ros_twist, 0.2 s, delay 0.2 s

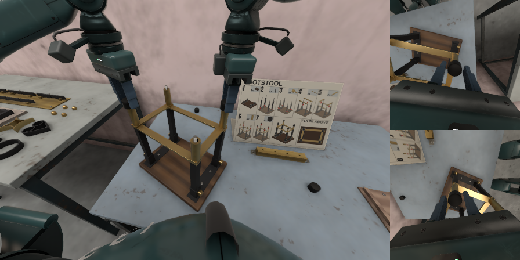R 430 -31 310, 0 0 -100, -99 -13 0, 39. L 404 237 309, 0 0 -100, 46 89 0, 41. Base. Head 8 42. Camera 112 12 490, 74 10 -67, 14 -99 0

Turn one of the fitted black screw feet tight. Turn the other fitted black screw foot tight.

right_twist: {linear: {x: 0.000, y: 0.000, z: 0.000}, angular: {x: 0.01, y: 0.00, z: 1.09}}
right_gripper: {position: 0.046}
left_twist: {linear: {x: 0.000, y: 0.000, z: 0.000}, angular: {x: 0.00, y: 0.00, z: 1.10}}
left_gripper: {position: 0.039}
cmd_vel: {linear: {x: 0.000, y: 0.000}, angular: {z: 0.00}}
head: {pan: 0.00, tilt: 0.00}
